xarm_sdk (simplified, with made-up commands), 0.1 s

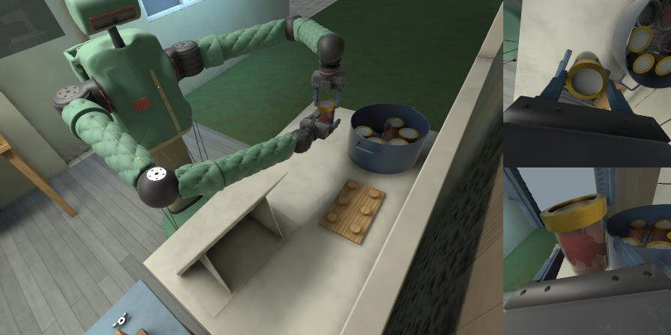R 664 487 990, -17 98 -14, 99 17 0, 92. L 665 482 1064, 0 -1 -100, 91 41 0, 71. Base. Camera 1180 -262 1621, -60 40 -70, 66 74 -14
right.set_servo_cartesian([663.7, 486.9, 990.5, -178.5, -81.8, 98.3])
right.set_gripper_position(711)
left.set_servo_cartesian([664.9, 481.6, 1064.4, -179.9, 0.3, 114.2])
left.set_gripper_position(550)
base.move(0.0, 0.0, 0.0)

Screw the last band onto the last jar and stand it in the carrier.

right.set_servo_cartesian([663.7, 486.9, 990.5, -179.4, -81.8, 99.2])
left.set_servo_cartesian([665.5, 480.5, 1066.3, -180.0, 0.3, 114.1])
left.set_gripper_position(472)
